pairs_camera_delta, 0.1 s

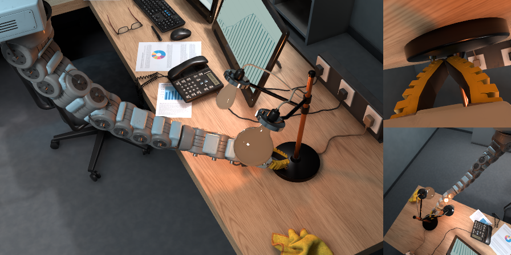R 348 123 1915, 88 21 42, -15 -72 67, 0. Base. Camera 1541, -3 -68 -73

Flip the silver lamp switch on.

position x=+2 y=+1 z=-2 rotation rx=-0.1 ry=+0.1 rz=+0.0 grip=+1 | base forward=+0 left=+0 turn_left=+0.0
